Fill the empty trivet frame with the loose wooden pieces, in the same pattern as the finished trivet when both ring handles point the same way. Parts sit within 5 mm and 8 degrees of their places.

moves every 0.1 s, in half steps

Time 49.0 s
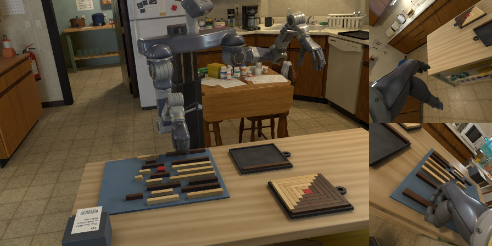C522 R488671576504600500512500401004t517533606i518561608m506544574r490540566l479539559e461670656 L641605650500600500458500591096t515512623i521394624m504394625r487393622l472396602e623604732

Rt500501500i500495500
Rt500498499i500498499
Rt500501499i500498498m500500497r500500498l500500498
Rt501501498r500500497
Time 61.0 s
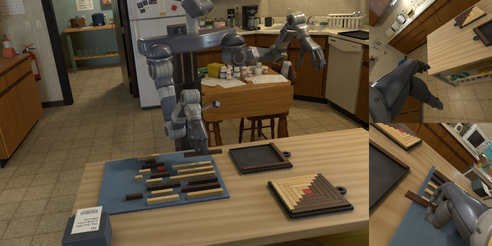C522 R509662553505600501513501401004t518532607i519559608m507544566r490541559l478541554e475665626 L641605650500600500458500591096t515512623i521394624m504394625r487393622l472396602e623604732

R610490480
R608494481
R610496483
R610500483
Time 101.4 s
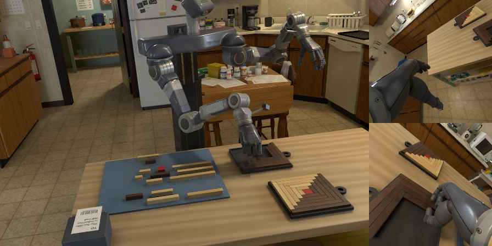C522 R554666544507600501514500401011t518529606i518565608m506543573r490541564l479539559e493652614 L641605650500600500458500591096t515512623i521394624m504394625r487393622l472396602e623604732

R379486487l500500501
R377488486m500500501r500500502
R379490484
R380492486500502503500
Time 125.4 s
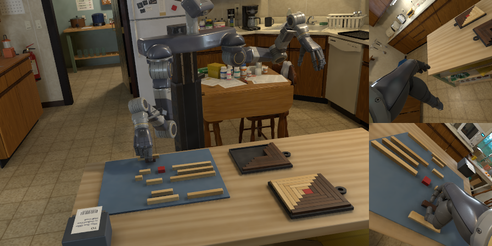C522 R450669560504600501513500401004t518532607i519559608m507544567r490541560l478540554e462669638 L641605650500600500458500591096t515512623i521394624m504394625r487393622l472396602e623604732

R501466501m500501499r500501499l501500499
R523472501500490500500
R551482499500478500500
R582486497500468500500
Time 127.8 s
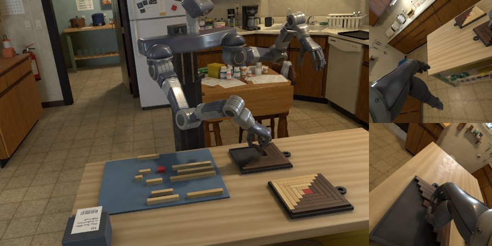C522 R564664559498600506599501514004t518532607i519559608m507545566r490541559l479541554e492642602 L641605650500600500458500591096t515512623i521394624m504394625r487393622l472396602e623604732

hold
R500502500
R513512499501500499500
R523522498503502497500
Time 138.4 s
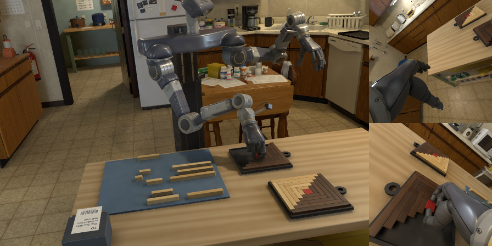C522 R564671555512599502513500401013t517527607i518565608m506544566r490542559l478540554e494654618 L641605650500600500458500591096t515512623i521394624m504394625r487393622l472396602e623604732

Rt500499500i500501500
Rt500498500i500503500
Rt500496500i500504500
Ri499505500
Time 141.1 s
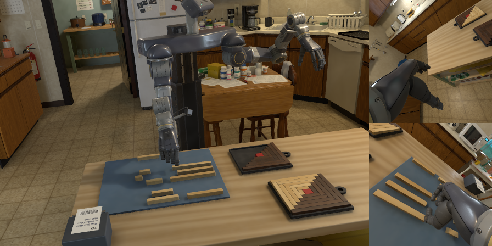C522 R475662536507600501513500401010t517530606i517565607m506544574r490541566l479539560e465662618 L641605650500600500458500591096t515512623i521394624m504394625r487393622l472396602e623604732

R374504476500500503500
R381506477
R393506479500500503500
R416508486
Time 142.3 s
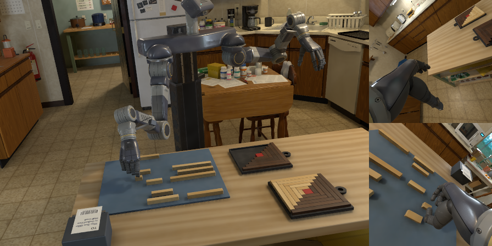C522 R441668528504600501514500401010t517530606i517565607m506544574r490541566l479539560e456659613 L640604650500600500458500591096t515512623i521394624m504394625r487393622l472396602e623604732

R500520500
R499512501
R499506501
hold
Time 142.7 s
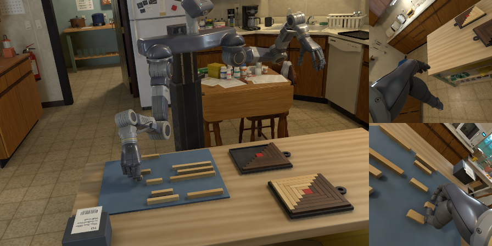C522 R442671528504600500514500401010t517530606i517565607m506544574r490541566l479539560e456660614 L640604650500600500458500591096t515512623i521394624m504394625r487393622l472396602e623604732

hold
Rt500504500i500496500
Rt500505500
Ri500495500
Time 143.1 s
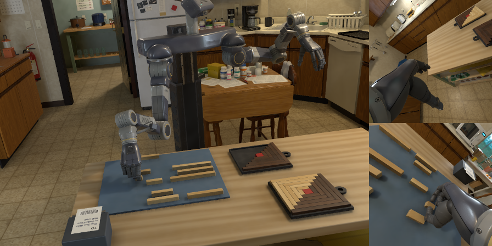C522 R442671528504600500514500401005t517533606i518562608m506544574r490541566l479539560e456660614 L640604650500600500458500591096t515512623i521394624m504394625r487393622l472396602e623604732

Ri500495500
hold
Rt500498499i500499499
Rt501500498i501498498m500500497r500500498l500500498
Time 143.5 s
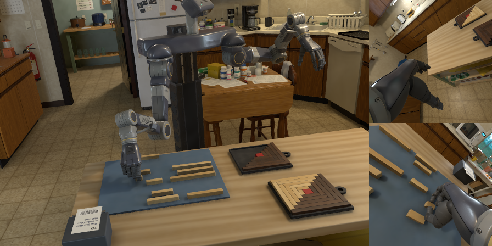C522 R442671528504600500514500401004t517533606i518560608m506544574r490541566l479539560e456660614 L641604650500600500458500591096t515512623i521394624m504394625r487393622l472396602e623604732

Rr500500497
Rt500502499i500497499m500500497l500500497
Rm500500497r500500497
Rm500500497r500500497l501500498
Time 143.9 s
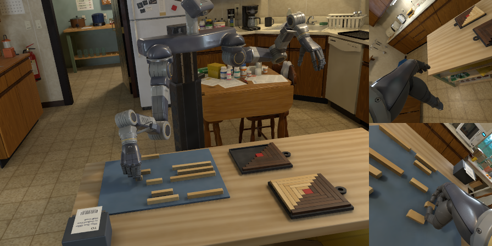C522 R442671528504600500514500401004t518533606i518560607m506544570r490540562l479539557e456660614 L640604650500600500458500591096t515512623i521394624m504394625r487393622l472396602e623604732

R499498501t500502499m500500497l501501498
R499492501m500500497r500501498l500501498
R499482501r500501498
R499472501
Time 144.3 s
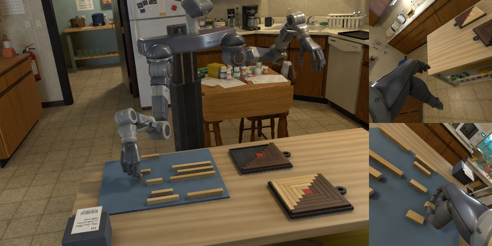C522 R442669528504600500514500401004t518533606i518560607m506544566r490541560l478540554e456659614 L640604650500600500458500591096t515512623i521394624m504394625r487393622l472396602e623604732

R503466503500498500500
R524472508500490500500
R550482513501480499500e500500500
R579486520501468499500
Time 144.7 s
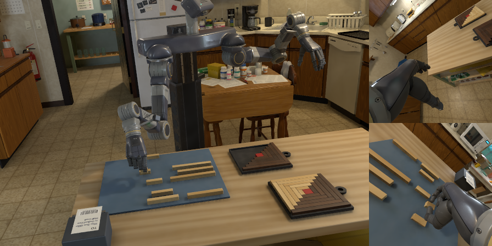C522 R450663530504600501525500403004t518533606i518560607m506544566r490541559l478540554e456658612 L640604650500600500458500591096t515512623i521394624m504394625r487393622l472396602e623604732

R601486526500458500500
R614488528500454500500
R615492530501454499500
R614494528501454499500
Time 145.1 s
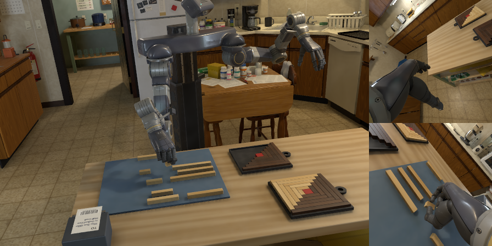C522 R475661536503600503557501418004t518533606i518560607m506544566r490541559l478540554e460659613 L641605650500600500458500591096t515512623i521394624m504394625r487393622l472396602e623604732

R612494527501454499500
R611496528501454499500
R612498530500454497500
R614498528500454497500
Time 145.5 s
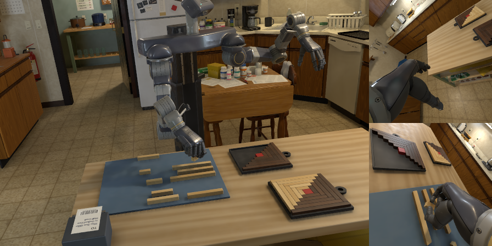C522 R500661543502600504582501443004t518533606i518560607m506544566r490541559l478540554e465658611 L641605650500600500458500591096t515512623i521394624m504394625r487393622l472396602e623604732

R612498527501454499500
R611500528501454499500
R611502528501454499500
R614504528500454497500
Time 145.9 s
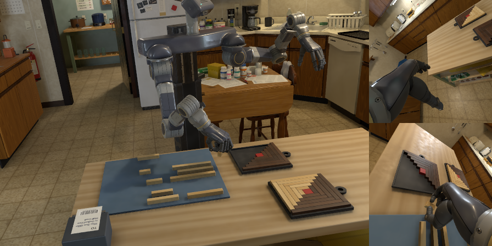C522 R526661549500600506597501476004t518533606i518560607m506544566r490541559l478540554e472654607 L641605650500600500458500591096t515512623i521394624m504394625r487393622l472396602e623604732

R611506528500456497500
R604506526500458497500
R593508523500462497500
R572508518499470499500
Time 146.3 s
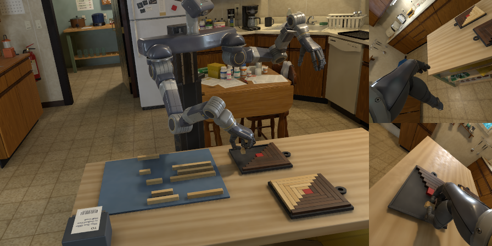C522 R548663555499600506600501507004t518533606i518560607m506544566r490541559l478540554e482647602 L641605650500600500458500591096t515512623i521394624m504394625r487393622l472396602e623604732

R550508513500480500500
R525504507500490497500
hold
hold
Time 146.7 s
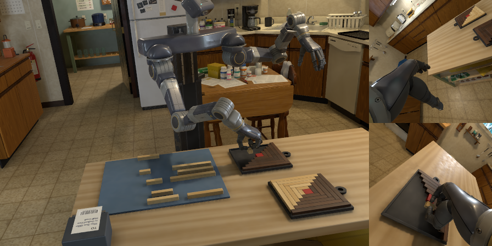C522 R554664556499600506599500514004t518533606i518560608m506544566r490541559l478540554e486644601 L641605650500600500458500591096t515512623i521394624m504394625r487393622l472396602e623604732

hold
hold
hold
R510512502504500502500
R521524502507500502500
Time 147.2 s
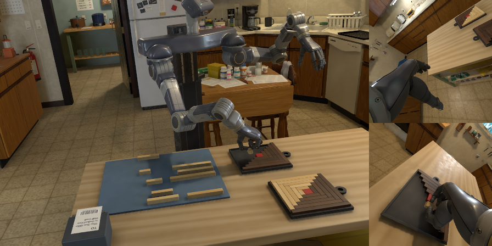C522 R554665556499600507599500514004t518533606i518560608m506544566r490541559l478540554e486644601 L641604650500600500458500591096t515512623i521394624m504394625r487393622l472396602e623604732

R515526502504500502500
R504522499
R500516497
R503508497
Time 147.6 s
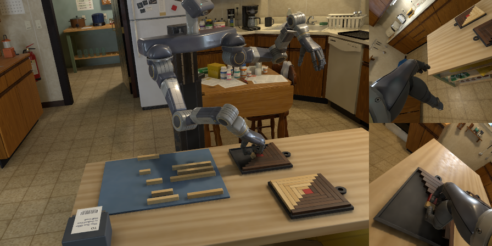C522 R557670556498600509599501514004t518533606i518560608m506544566r490541559l478540554e488644601 L641605650500600500458500591096t515512623i521394624m504394625r487393622l472396602e623604732

R504502496
R504500496l500500499
Rt500501500i500499500l500500499
Rt500499500i500501500l500500501
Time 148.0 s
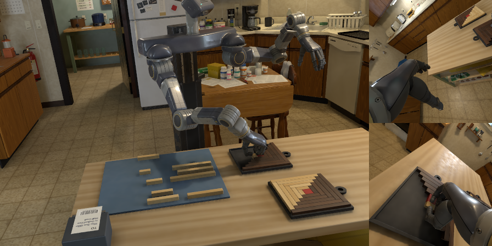C522 R558671555498600509599501514004t518533606i518560607m506544566r490541559l478540554e488643600 L641605650500600500458500591096t515512623i521394624m504394625r487393622l472396602e623604732

Rt500498500i500503500l500500501
Rt500496500i500504500
Rt500497500
hold
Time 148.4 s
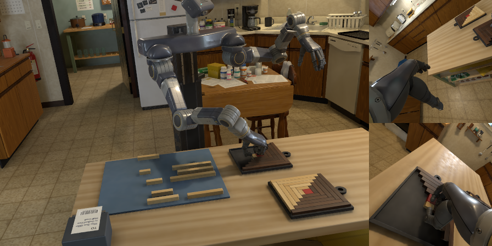C522 R558671555498600509599501514009t518529606i518563607m506544566r490541559l478540554e488643600 L641605650500600500458500591096t515512623i521394624m504394625r487393622l472396602e623604732

Ri499502500
hold
Ri499500500
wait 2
R497488500
R493480501500502500500
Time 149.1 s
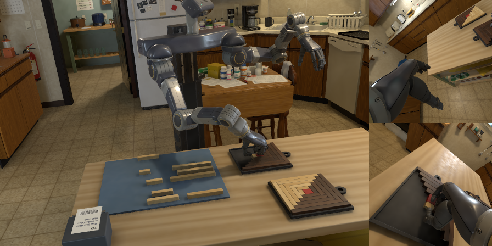C522 R558670555498600509599501514010t518529606i518564607m506544566r490541559l478540554e489642600 L641605650500600500458500591096t515512623i521394624m504394625r487393622l472396602e623604732

R473478498500510500500i500501500m500500503r500500502l501500501
R445484494500520500500m500500505r500500503l500500502
R414484490499532501500m500500506r500500504
R393484488499542501500m500500505l500500502
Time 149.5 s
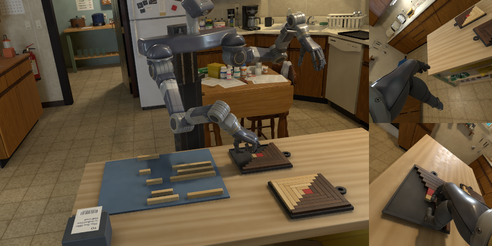C522 R547666553499600509600501499010t518529606i518565608m506544571r490541562l478540556e482648603 L641605650500600500458500591096t515512623i521394624m504394625r487393622l472396602e623604732

R383486489499546501500r500500502
R382488487499546501500r500500502l501500502
R383490486499546501500m500500501
R383492486499546501500
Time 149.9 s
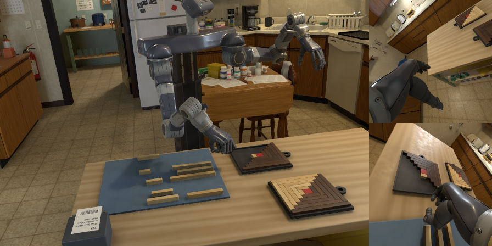C522 R522663550502600507593501464010t518529606i518565608m506544574r490541564l478540558e471657610 L641604650500600500458500591096t515512623i521394624m504394625r487393622l472396602e623604732

R382494487499546501500r500499501l500499501
R382496487500546503500
R383496486500546503500r500499501
R383496486499546501500
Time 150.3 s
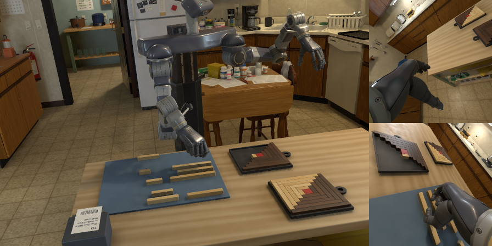C522 R496662546503600505574501433010t518529606i518565608m506544574r490540566l478539559e465661616 L641605650500600500458500591096t515512623i521394624m504394625r487393622l472396602e623604732

R383500486499546501500
R383502486499546501500
R383502486499546501500
R384502487499546501500
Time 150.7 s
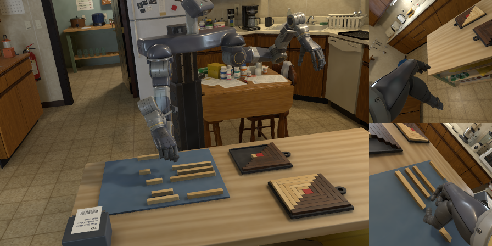C522 R473662543504600503550500413010t518529606i518565608m506544574r490540566l478539559e460663619 L641605650500600500458500591096t515512623i521394624m504394625r487393622l472396602e623604732

R391504489499544501500
R403506489500538503500
R423508490500530503500
R445508494499522501500
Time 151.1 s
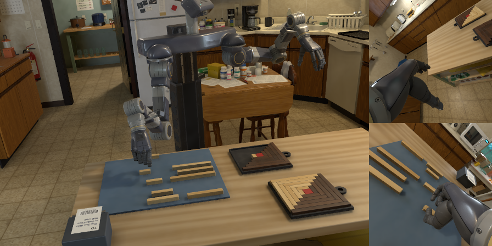C522 R449664540504600501518500402010t518529606i518565608m506544574r490540566l478539559e457663619 L640604650500600500458500591096t515512623i521394624m504394625r487393622l472396602e623604732

R472506499499512501500
R490502501
hold
hold
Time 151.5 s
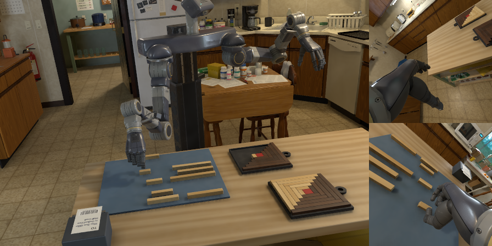C522 R445665539503600500513500401010t518529606i518565608m506544574r490540566l478539559e457663620 L641604650500600500458500591096t515512623i521394624m504394625r487393622l472396602e623604732

R501514501
R501528501500500497500
R500528500
R500520500500500500500
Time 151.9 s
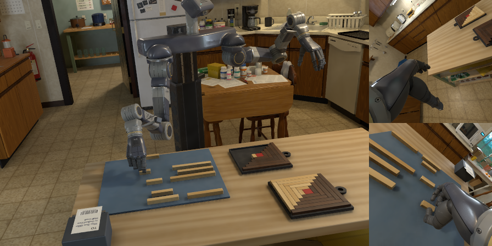C522 R446669539505600501513500401010t518529606i518565608m506544574r490540566l478539559e457664622 L641604650500600500458500591096t515512623i521394624m504394625r487393622l472396602e623604732

R499512501
R499506501
R499502501
hold
Rt500504500i501496500
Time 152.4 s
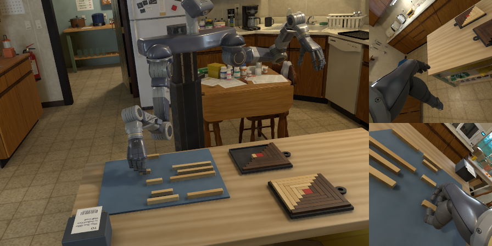C522 R446671539504600501513500401010t518529606i518565608m506544574r490540566l478539559e458664623 L641604650500600500458500591096t515512623i521394624m504394625r487393622l472396602e623604732

Rt500505500
Ri500495500
Ri500495500
R499500501i500495500
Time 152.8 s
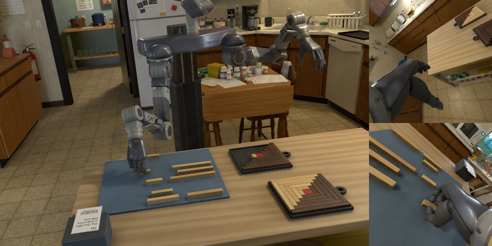C522 R446671539504600501513500401004t518533606i518561608m506544574r490540566l478539559e458664623 L641604650500600500458500591096t515512623i521394624m504394625r487393622l472396602e623604732

Rt500498499i500499499
Rt500501498i500498498m500500497r500500498l501500498
Rr500500497
Rt500503499i500497499m500500497l501500497
